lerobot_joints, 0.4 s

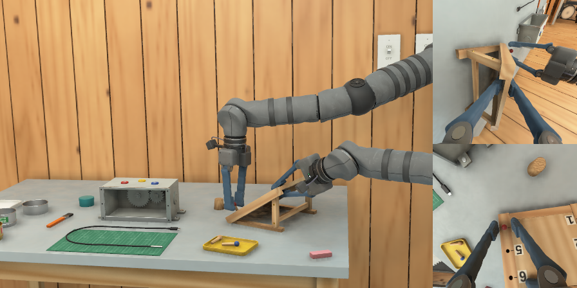R joints 70 -2 68 36 87 100 -3, 692 -410 56, 3 -3 -100, -85 -52 -1, 30. L joints 46 -13 -59 55 68 -37 74, 592 -331 100, 32 -84 -45, 24 -39 89, 2. Camera 1393 1116 535, -39 -90 -18, -92 40 -3
{"right_j1.pos": 69.7, "right_j2.pos": -2.1, "right_j3.pos": 68.5, "right_j4.pos": 35.6, "right_j5.pos": 87.0, "right_j6.pos": 99.6, "right_j7.pos": -3.0, "right_grip.pos": 24, "left_j1.pos": 45.7, "left_j2.pos": -12.5, "left_j3.pos": -58.6, "left_j4.pos": 55.0, "left_j5.pos": 68.4, "left_j6.pos": -36.5, "left_j7.pos": 74.1, "left_grip.pos": 2}

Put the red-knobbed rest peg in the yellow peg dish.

{"right_j1.pos": 69.6, "right_j2.pos": -2.1, "right_j3.pos": 68.5, "right_j4.pos": 35.6, "right_j5.pos": 87.0, "right_j6.pos": 99.5, "right_j7.pos": -2.9, "right_grip.pos": 0, "left_j1.pos": 45.6, "left_j2.pos": -12.7, "left_j3.pos": -58.8, "left_j4.pos": 53.9, "left_j5.pos": 68.7, "left_j6.pos": -36.6, "left_j7.pos": 73.5, "left_grip.pos": 0}
